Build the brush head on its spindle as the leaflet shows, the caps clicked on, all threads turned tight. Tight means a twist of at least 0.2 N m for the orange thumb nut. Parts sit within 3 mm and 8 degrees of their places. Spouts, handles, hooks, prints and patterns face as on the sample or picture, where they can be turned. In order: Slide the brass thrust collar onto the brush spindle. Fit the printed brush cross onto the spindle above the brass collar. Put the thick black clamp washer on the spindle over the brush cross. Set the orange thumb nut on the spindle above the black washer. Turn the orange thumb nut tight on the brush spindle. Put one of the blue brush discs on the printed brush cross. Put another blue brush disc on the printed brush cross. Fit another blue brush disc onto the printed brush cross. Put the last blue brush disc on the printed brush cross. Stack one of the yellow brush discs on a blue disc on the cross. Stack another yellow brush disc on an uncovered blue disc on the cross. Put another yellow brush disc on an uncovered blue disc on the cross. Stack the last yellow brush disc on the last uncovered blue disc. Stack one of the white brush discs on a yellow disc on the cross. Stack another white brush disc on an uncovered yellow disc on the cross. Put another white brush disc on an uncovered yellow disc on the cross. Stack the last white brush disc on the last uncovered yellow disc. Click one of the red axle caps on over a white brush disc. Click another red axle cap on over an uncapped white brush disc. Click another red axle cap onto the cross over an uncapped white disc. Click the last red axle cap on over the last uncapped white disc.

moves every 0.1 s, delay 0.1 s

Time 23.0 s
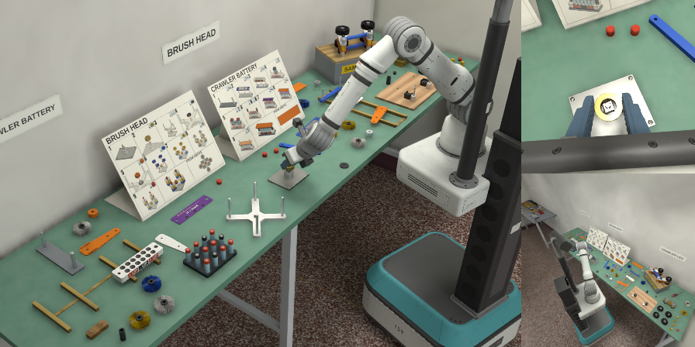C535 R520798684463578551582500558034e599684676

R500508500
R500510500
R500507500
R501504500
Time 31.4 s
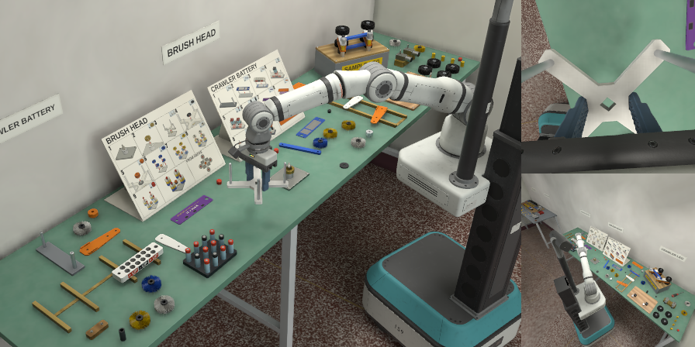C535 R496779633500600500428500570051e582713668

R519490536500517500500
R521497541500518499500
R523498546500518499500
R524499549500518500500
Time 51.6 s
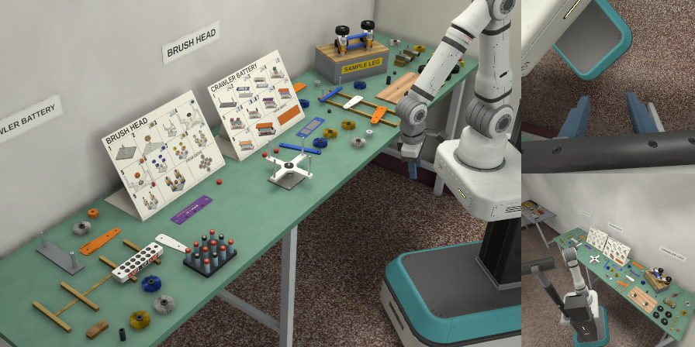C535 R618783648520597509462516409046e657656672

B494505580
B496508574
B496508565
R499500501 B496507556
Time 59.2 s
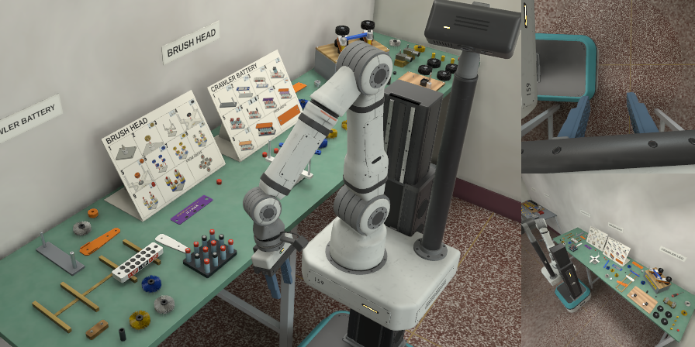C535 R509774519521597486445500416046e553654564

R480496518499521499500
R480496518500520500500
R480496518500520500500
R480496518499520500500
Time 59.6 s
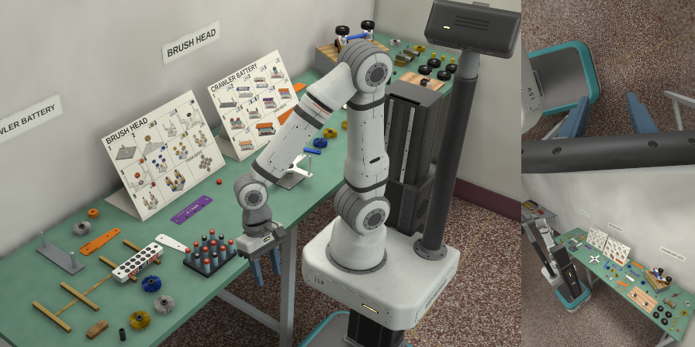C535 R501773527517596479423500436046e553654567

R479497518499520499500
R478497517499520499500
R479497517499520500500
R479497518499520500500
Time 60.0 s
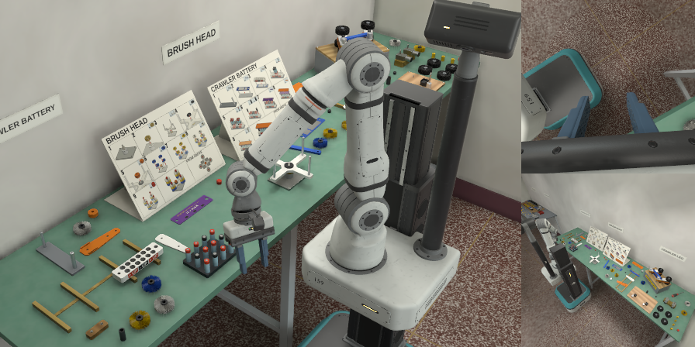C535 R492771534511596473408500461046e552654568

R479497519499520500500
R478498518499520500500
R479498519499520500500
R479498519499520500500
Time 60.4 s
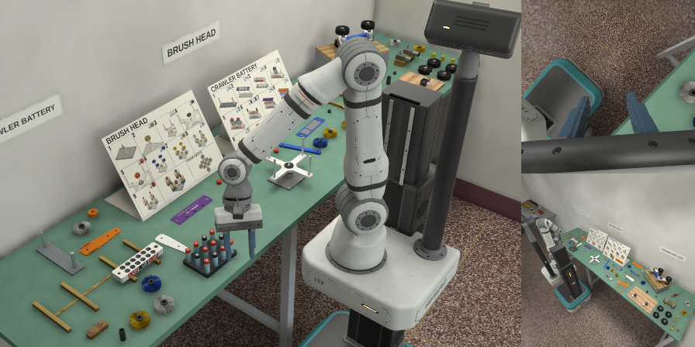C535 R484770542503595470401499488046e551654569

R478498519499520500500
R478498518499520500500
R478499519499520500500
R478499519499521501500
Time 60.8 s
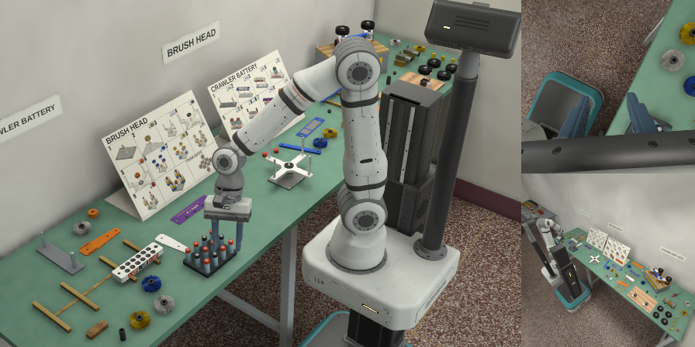C535 R475769549494595468401500517046e549654570

R478499519499521501500
R480499518499519501500
R487500512500512500500
hold
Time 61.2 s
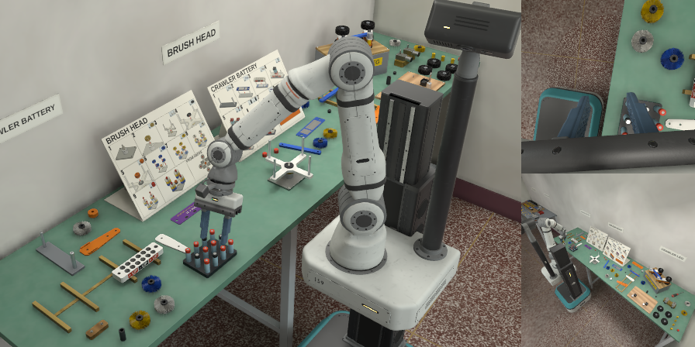C535 R467769557485594469410500543046e546654571

hold
hold
R491499508499508501500
R482499516499516501500
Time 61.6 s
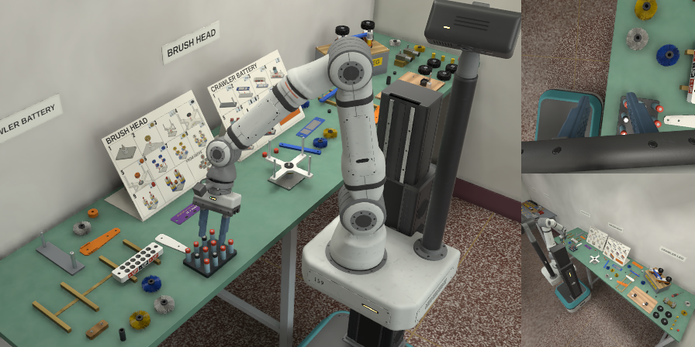C535 R466769558484594470411499545046e546654571

R477500520499520501500
R477500520499520501500
R478500520499521501500
R478500521499521501500
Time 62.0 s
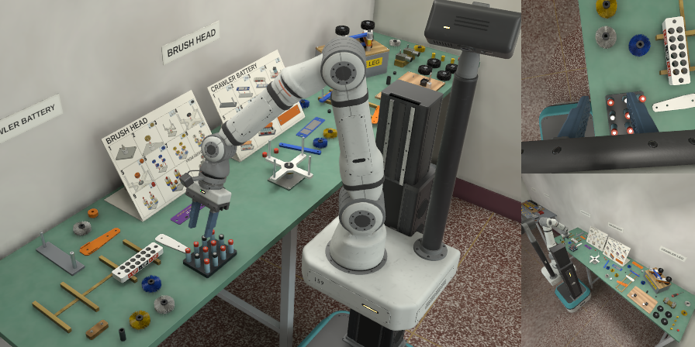C535 R457769566475593474427499568046e542655573

R478501521499520501500
R477501521499520501500
R478501521500520501500
R478501521500520502500
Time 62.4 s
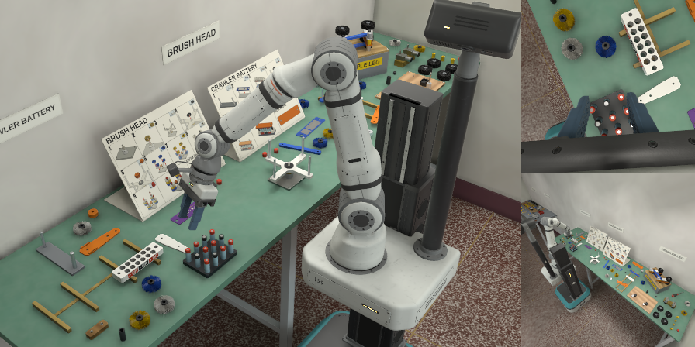C535 R448769574468593481449500586046e538656574

R478501521500520502500
R478501521500520502500
R477501521500521501500
R478501521500521502500
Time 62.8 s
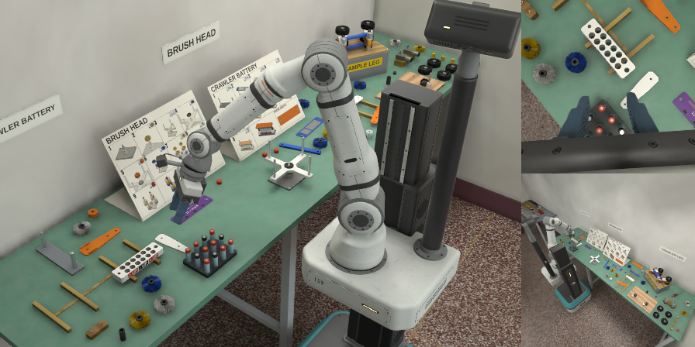C535 R439770583462592491476499597046e533657576

R478502521500520502500
R478502522500520502500
R478503522500520501500
R479503522500521501500
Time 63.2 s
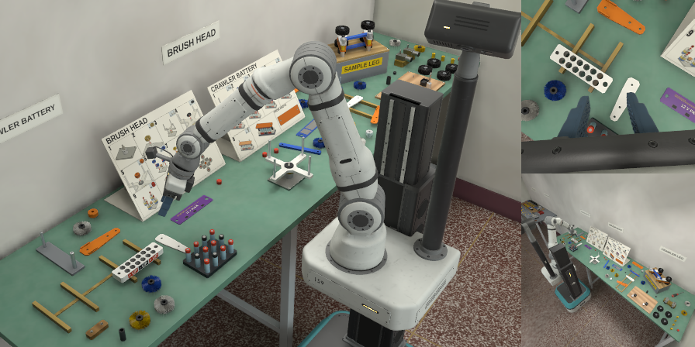C535 R430770592459591502505499600046e526660577

R479502522500521502500
R479502522500521502500
R478503522501521502500
R479503522501521502500
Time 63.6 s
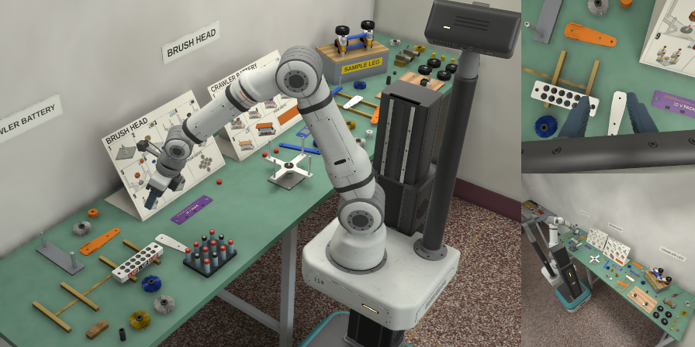C535 R422771601460590514533500594046e519663579

R479503521501520502500
R480503522501520501500
R479503522501521501500
R479503522501521501500
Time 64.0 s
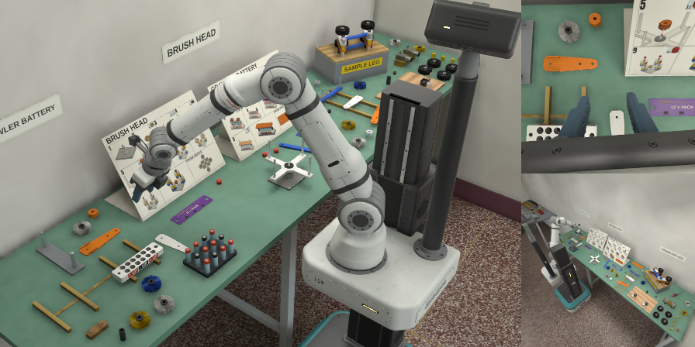C535 R413773611464589527559499581046e510668580

R480503521501520502500
R480504521501520502500
R480504521501521501500
R481504521501520501500
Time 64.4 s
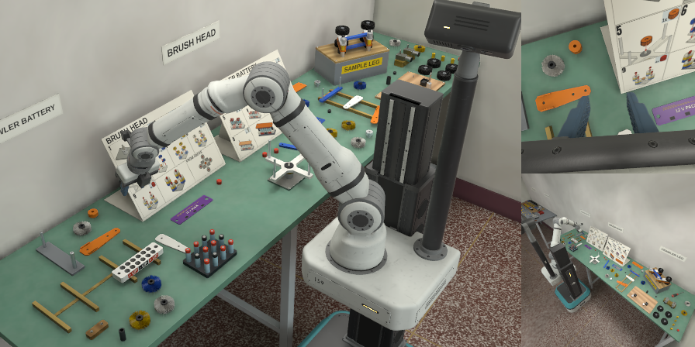C535 R405774619472588537580500561046e500674582

R484503518501517501500
R488502514501513501500
R493501508501507500500
R497500503
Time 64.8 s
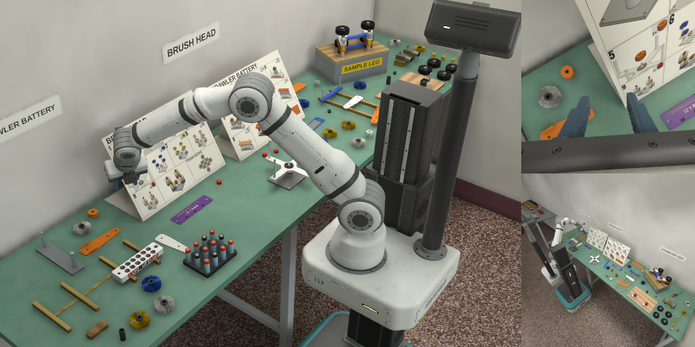C535 R399775626480588544591500541046e492682584

hold
hold
R500484500
R500466500
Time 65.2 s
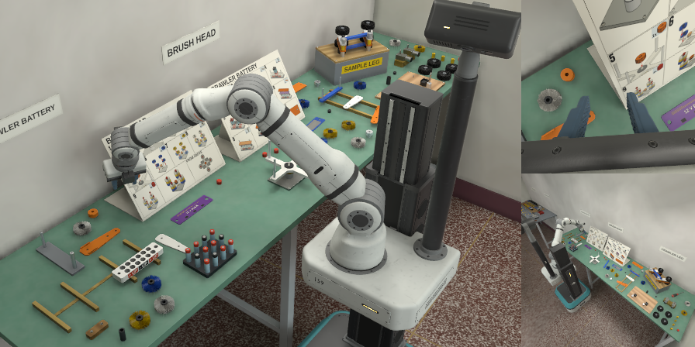C535 R398775627481588544591499541046e491683585

R500449500
R499445500
R491443501
R483446503500499500500
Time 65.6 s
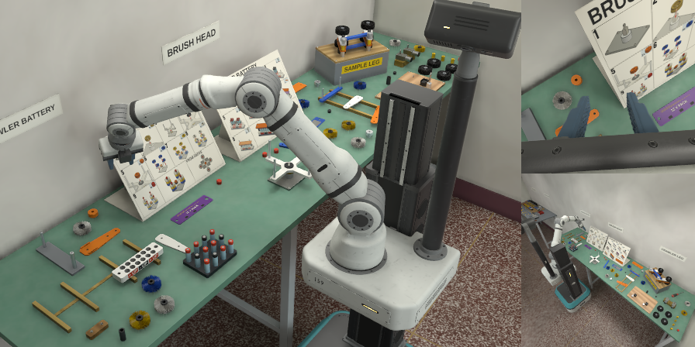C535 R398755627481588544591500541046e496679584

R469455506500497500500
R458467509500496500500
R451491510500495500500
R450513510500495500500
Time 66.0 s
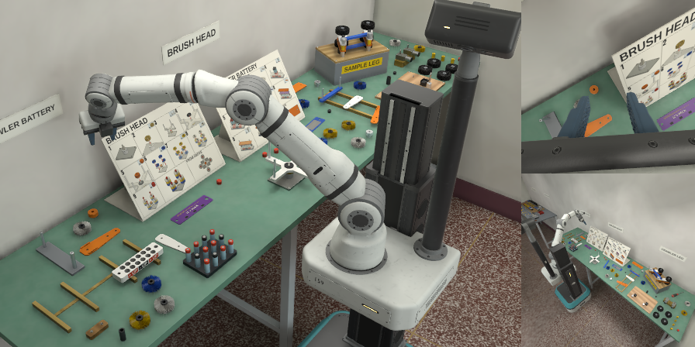C535 R385738629479588543589500545046e490685585

R458534509501496500500
R468545507501497501500
R482550504
R492549502500499501500
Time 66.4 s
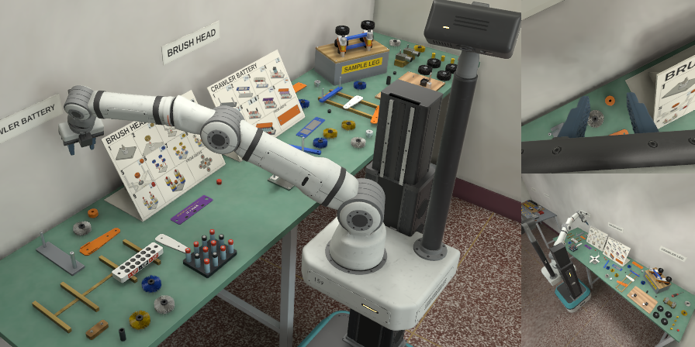C535 R369751633477588542587500549046e474707589

R498549500
R499548500
R500548499
R500547500
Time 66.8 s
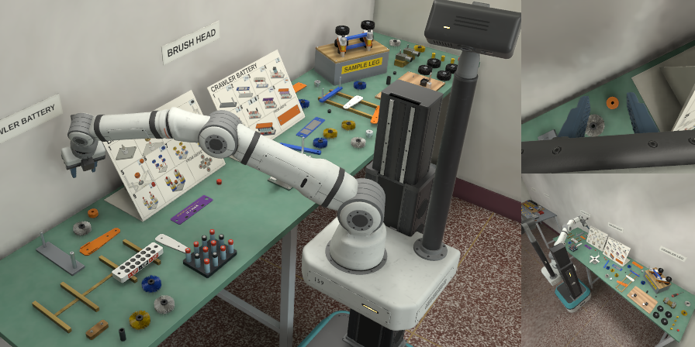C535 R368771633476588542587500550046e472711589

R500547500
R500547500
R500542500
R500534500
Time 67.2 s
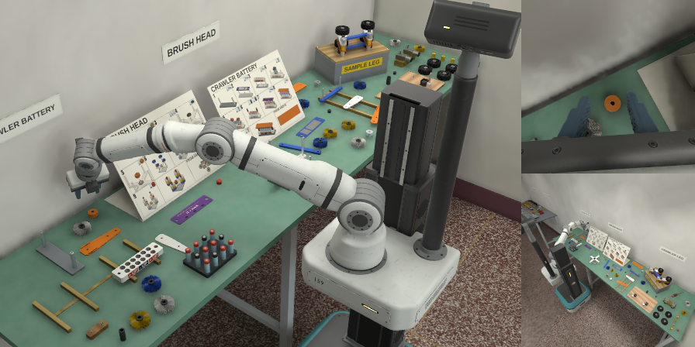C535 R368790633476588542587500550046e470716590

R500520500
hold
hold
hold
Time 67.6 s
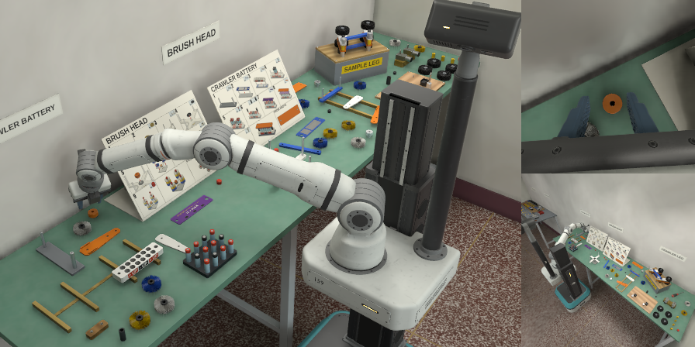C535 R368798633476588542587500550046e469720590

R502507501
R504515501
R504518501
R501516500
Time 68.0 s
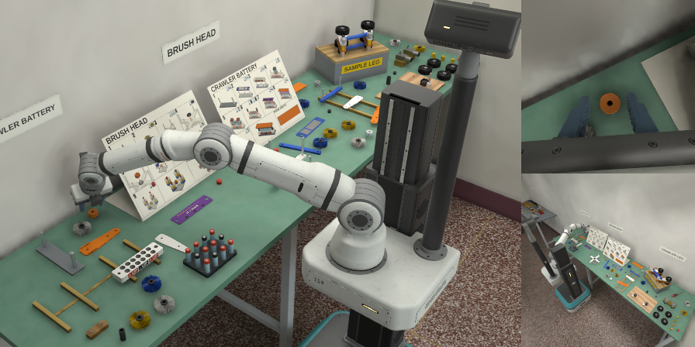C535 R369801633476588542587500550046e469720591

R500514500
R500512500
R500506500
R500502500
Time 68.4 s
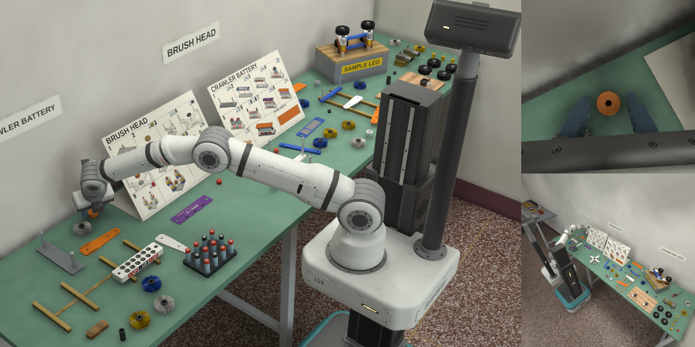C535 R369807633476588542587500550046e468723591

hold
R500500500500500500478
hold
hold
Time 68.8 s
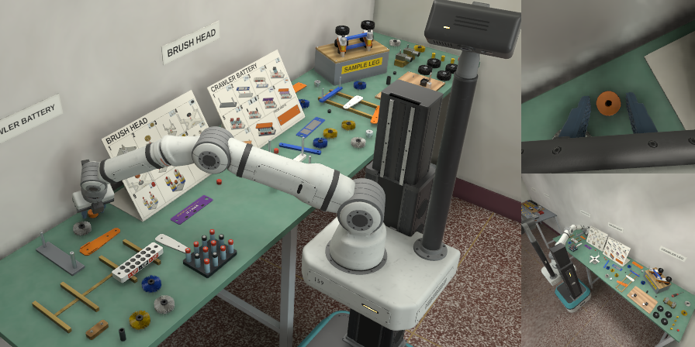C535 R369807633476588542587500550040e468723591

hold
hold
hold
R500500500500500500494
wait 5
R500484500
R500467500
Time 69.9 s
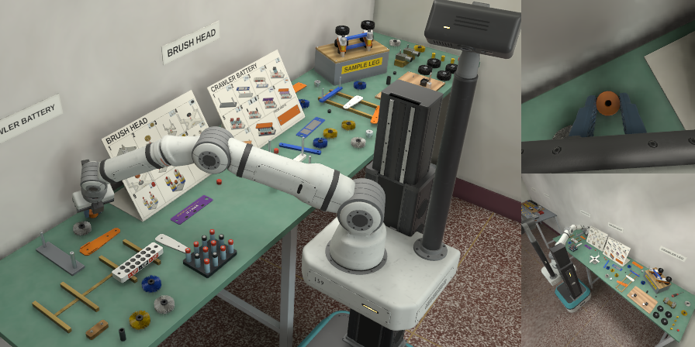C535 R369807633476588542587500550028e468724591

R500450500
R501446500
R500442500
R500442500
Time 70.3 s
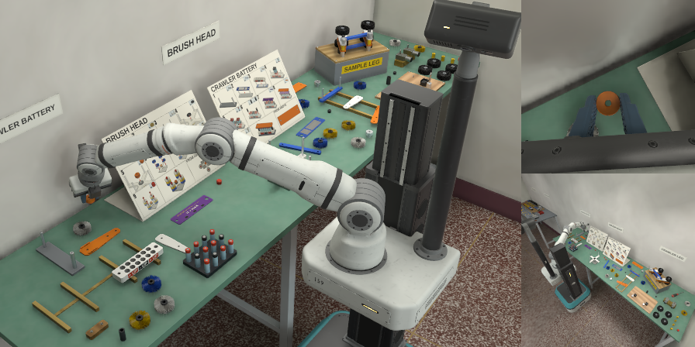C535 R369790633476588542587500550029e471715590

R500442500
R500443500
R500442500
R501443500
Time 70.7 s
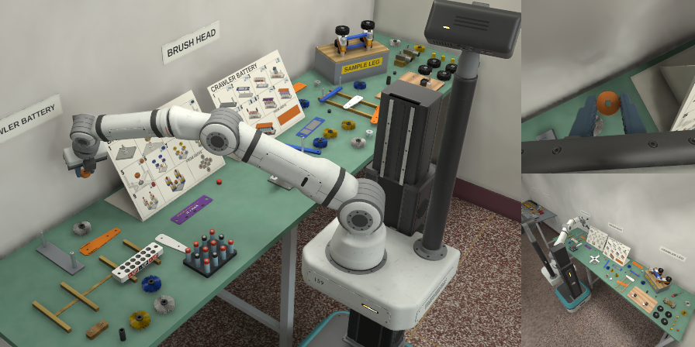C535 R369766633476588542587500550028e474708590

R502443501
R505444502
R516452507500501499500
R530463511500503499500
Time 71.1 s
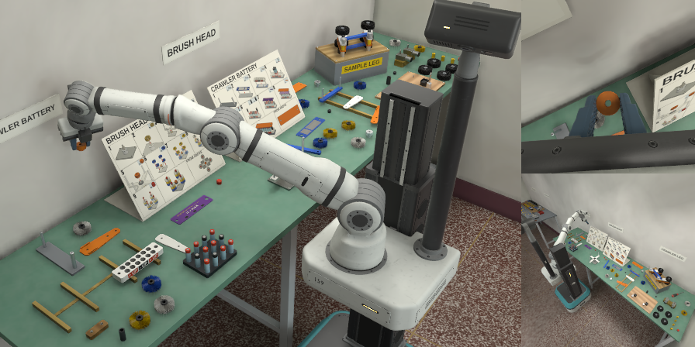C535 R370743633476588541587500550028e473709590

R544480516500507500500
R553498518500512500500
R555512519500513500500
R554515519500511500500
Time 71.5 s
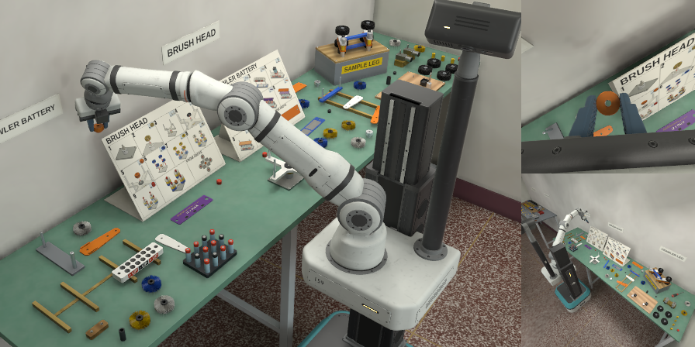C535 R386734639480588544591500542028e487689590

R554515518500510500500
R554515518500510499500
R553516518500510499500
R553516518499510499500
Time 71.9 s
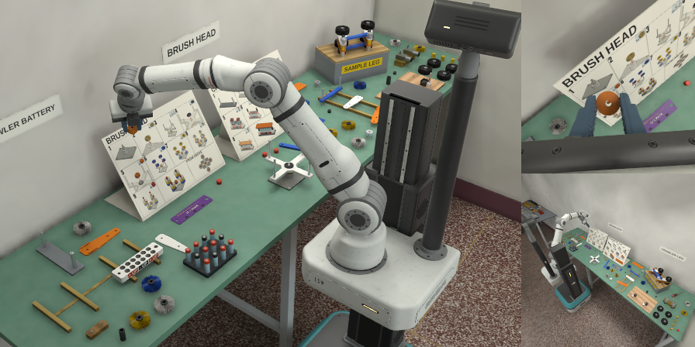C535 R408740646486587547596500528028e503674590

R554515518499509499500
R554515518500509500500
R554515518500510500500
R553515518500510499500
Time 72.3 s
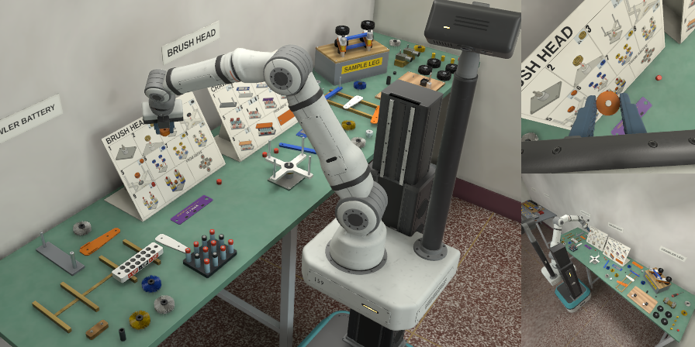C535 R430747653493588547599500515028e515667591

R553515519500510499500
R553515519500510500500
R554515518500510500500
R553515518500510499500
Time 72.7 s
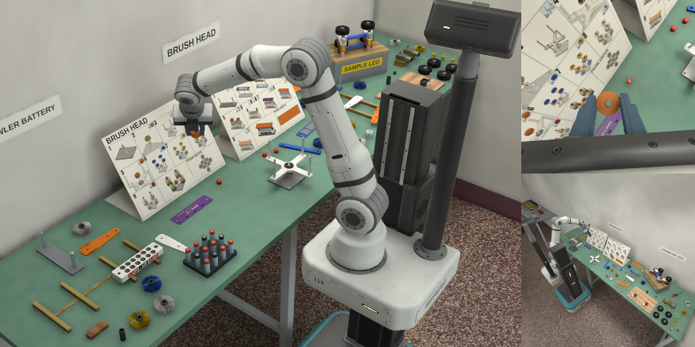C535 R452753661499588548600500501028e525662591

R553515518500510499500
R553515518500510500500
R554515517500510500500
R553515517500509500500
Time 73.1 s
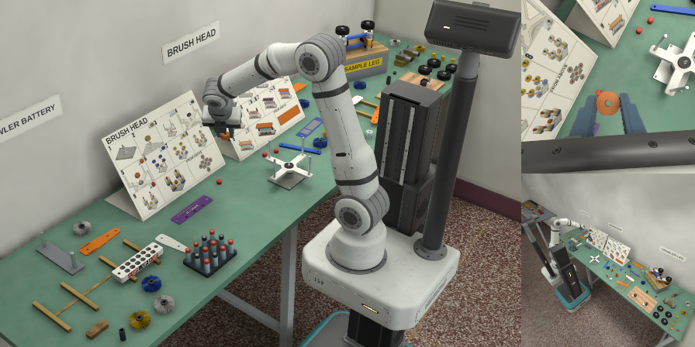C535 R474760668506588547599500487028e533660592

R553515518500509499500
R553515518500510499500
R551514517500511499500
R547514515501511500500
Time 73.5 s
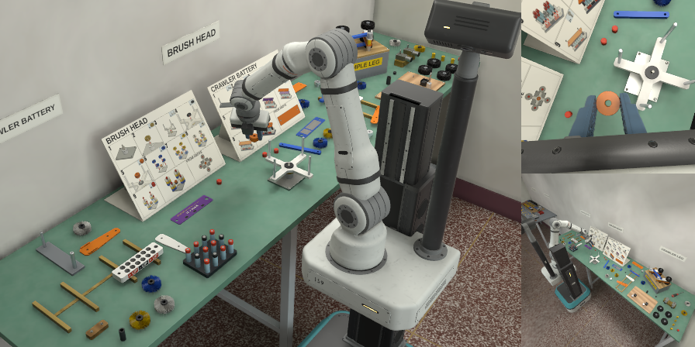C535 R496766675513588546596500474028e539659595

R544517514501510500500
R540522513500509500500
R533532511
R525539509500502499500
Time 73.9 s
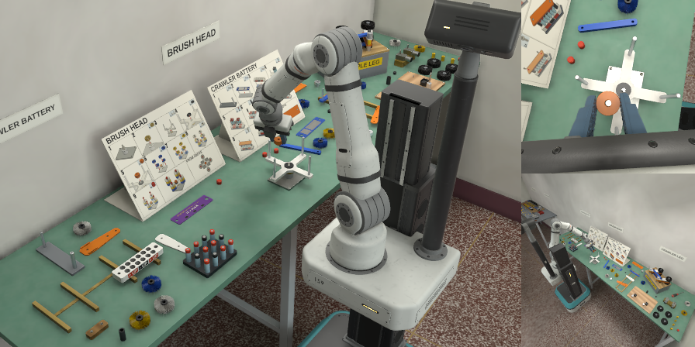C535 R514774680519588544592500460028e542659599

R514540505
R506533502
R501519500
R500507499
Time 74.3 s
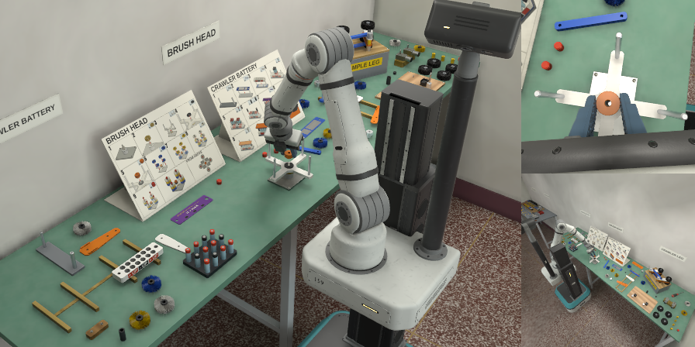C535 R521789683521588544591499458028e538664610

hold
hold
R500503499
R500507499
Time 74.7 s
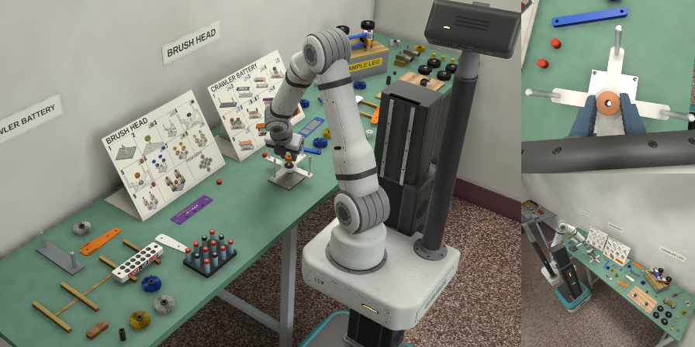C535 R521791683521588544591499458028e537665611

R500509499
R500507499
R500504499
R500502499500500500500
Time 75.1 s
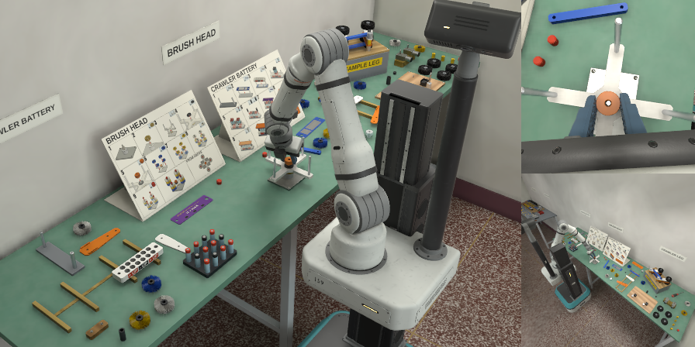C535 R522793683521587544591500458028e536666612

hold
hold
R500502499500500500511
hold
hold
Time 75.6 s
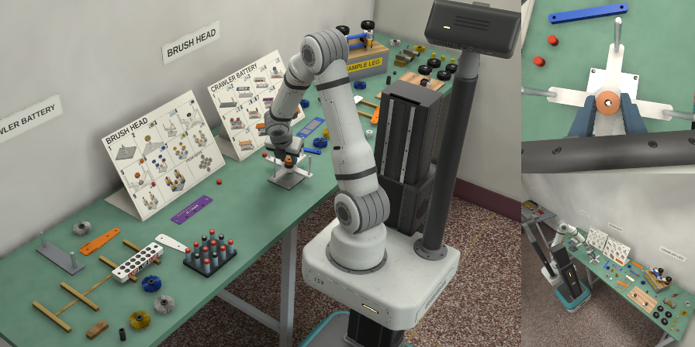C535 R522794682521587544591499458035e536666612

hold
R500500500499500501500
R500500500496500502500
R500500500492500504500
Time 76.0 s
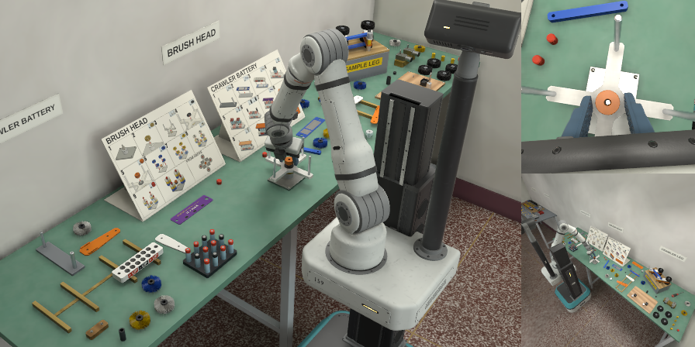C535 R522794682520588543591500458039e536666613

R500499500487500505500
R500499500485500506500
R500499500484500507500
R499499499484500508500
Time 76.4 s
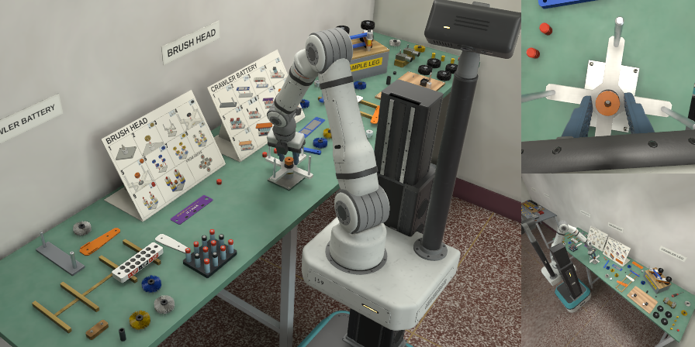C535 R522794682513595527591499458039e539666614

R499499499484500508500
R498500498485500507500
R499501499488499505500
R499501500492499504500
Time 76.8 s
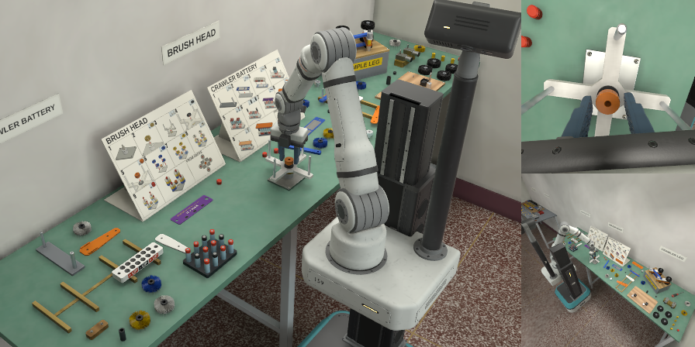C535 R521794682502600506591500458039e542668619

R499501500496500502500
hold
hold
hold
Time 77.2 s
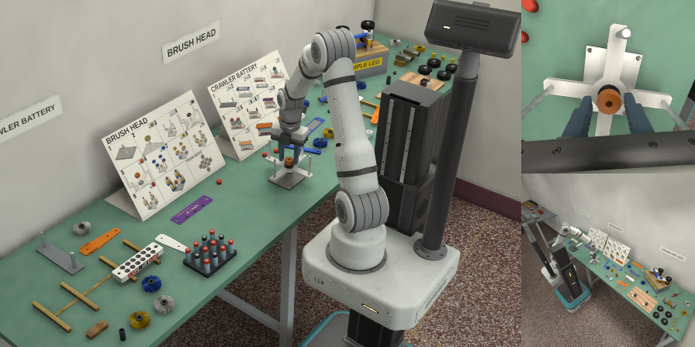C535 R521794682500600500591500459039e543669621

R501500500500477500497
R501500500500454500500
R501500500500443500500
R500500500500442500500
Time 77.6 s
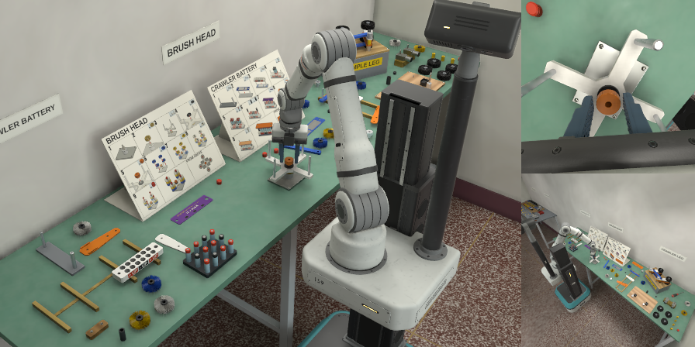C535 R521794682500600500600500498036e543669621

R500500500500442499500
R500500500500442499500
R500499500500442500500
R500499500500442500500
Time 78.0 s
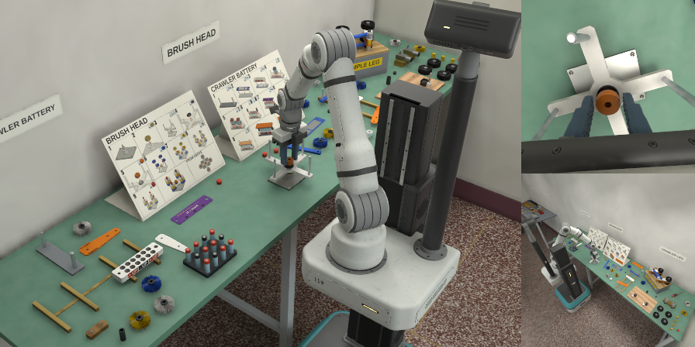C535 R521794682500600500570500572036e543669622

R500500500500442500500
R499500499500442500500
R500500500500442500500
R500500500500442500500
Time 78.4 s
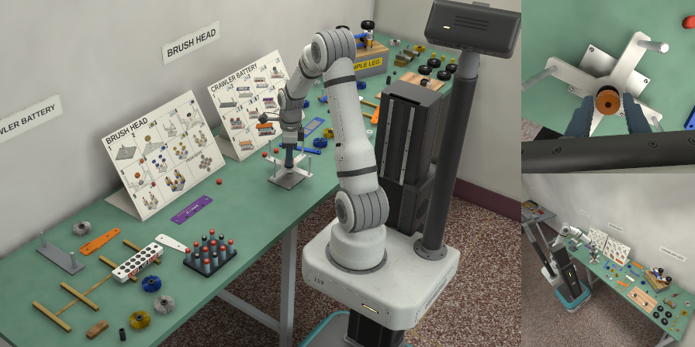C535 R521794682500600500496500600036e543669622

R500500500500442500500
R500500500500442500500
R500499500501441500500
R500500500501441500500
